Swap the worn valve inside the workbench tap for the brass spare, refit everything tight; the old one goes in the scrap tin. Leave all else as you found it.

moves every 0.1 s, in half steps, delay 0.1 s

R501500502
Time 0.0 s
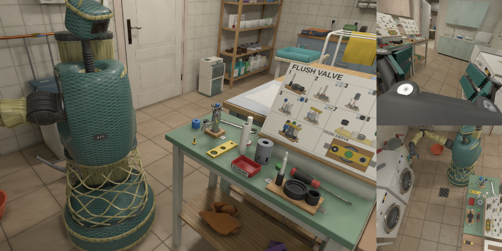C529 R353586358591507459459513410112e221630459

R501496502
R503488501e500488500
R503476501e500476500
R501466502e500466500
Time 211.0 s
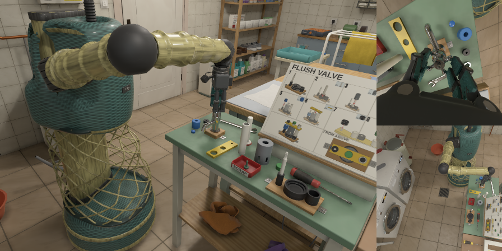C529 R536609499500600500490500599054e470533400

hold
R501492502
R501484502
R501478502500478500500
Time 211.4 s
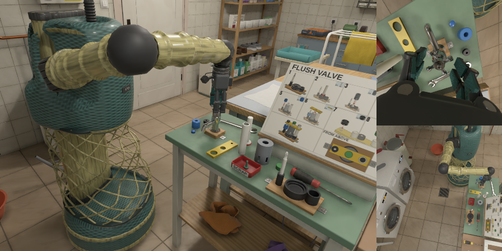C529 R536609499500600500490500599066e470533400

R506478503500438500500
R511484508500412500500
R509494513500404500500
R505500513500426500500
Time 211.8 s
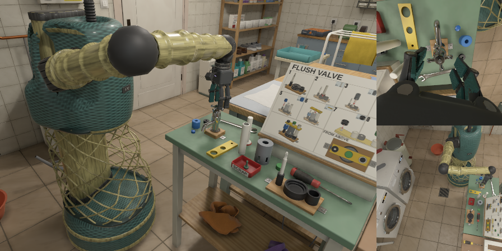C529 R537605499500600500452500588066e471534400

R501500506500464500500
hold
hold
R500500500
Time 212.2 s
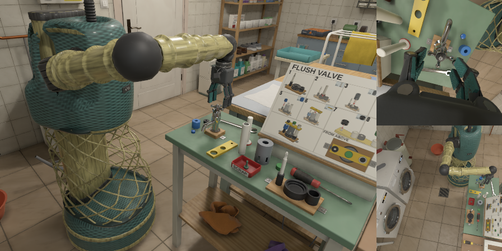C529 R538605501500600500425500567066e472536401

R500500500500500500460
R500500500500500500460
R500500500500502500460
R501500502500502500460
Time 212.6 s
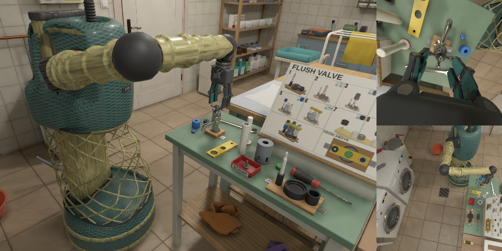C529 R538605501500600500426500567042e472536400

R501500502500500500477
hold
hold
hold
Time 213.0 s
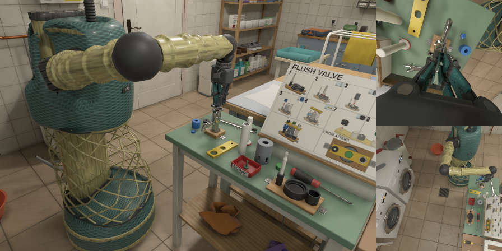C529 R538605501500600500426500567008e472536401

R500500500500500500497
R500500500500500500504
hold
hold
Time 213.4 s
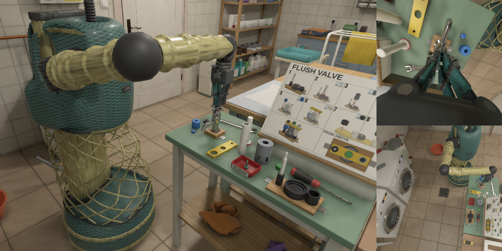C529 R538605501500600501426500567008e472537401

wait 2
R502500499499520498500
R503500496499542498500
R503500494500570500500
R504500491498592501500
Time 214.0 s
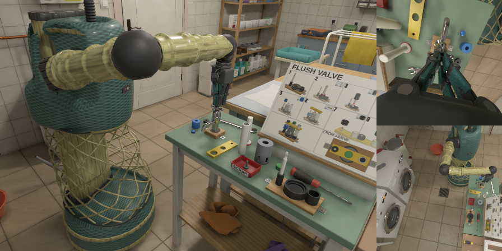C529 R538605501501600500437500578008e472535401

R502500490498602501500
R499500489500606500500
R497500490500604500500
R497500490500604500500
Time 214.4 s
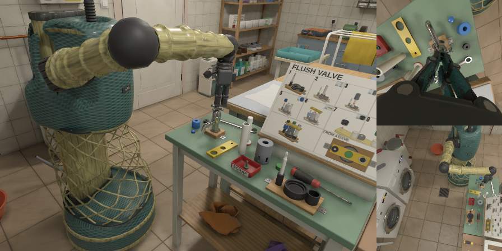C529 R539605498500600500506500600008e470529402

R494500492498604501500
R492500493498604501500
R491500496500606500500
R489500497500606500500
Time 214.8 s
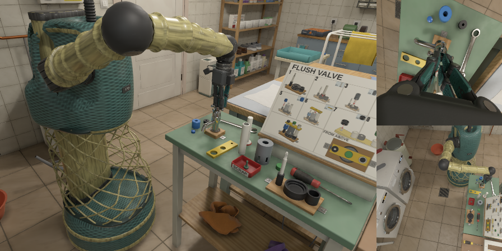C529 R538605496500600500574500567008e467521404

R490500498500604500500
R489500501501604502500
R490500503500604500500
R489500506500604500500
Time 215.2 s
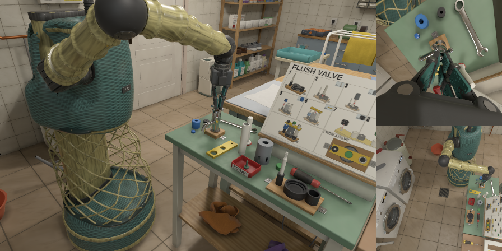C529 R536605496500600500600500494008e463512406

R490500507500606500500
R493500508500608500500
R494500510500610500500
R497500511500610500500
